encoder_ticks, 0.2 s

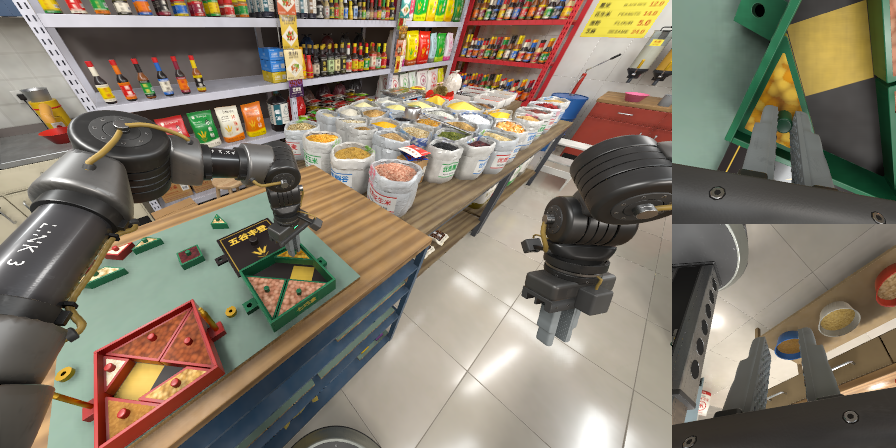R joints 133 51 -132 135 -80 35 151, 301 -378 170, -40 -8 -91, 18 -98 0, 24. L joints 104 10 -118 80 -67 17 35, 587 127 69, 0 0 -100, -81 58 0, 12. Torso joints 748. Base. Camera 134 0 572, 75 0 -66, 0 -100 0
3559,2631,549,3581,1142,2450,3767,24,3227,2167,708,2964,1285,2245,2442,12,748,0,0,2048

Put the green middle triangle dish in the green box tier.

3558,2631,549,3580,1142,2450,3767,24,3220,2166,706,2960,1289,2239,2440,0,748,0,0,2048
